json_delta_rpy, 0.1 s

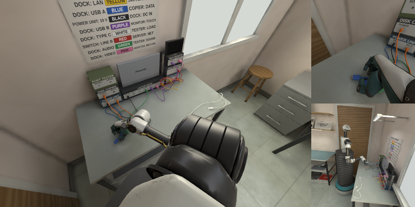R 404 -215 827, 3 54 -84, 100 -5 0, 14, tips 17 27 106, 17 68 107, 6 44 74, -10 40 66, -22 39 59. Base. Head -56 48. Camera 40 -70 1496, 36 -55 -75, -83 -56 1

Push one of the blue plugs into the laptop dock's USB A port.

{"arm": {"position": {"x": -0.6, "y": 4.6, "z": -3.1}, "rotation": {"roll": -0.2, "pitch": -0.1, "yaw": -0.3}}}
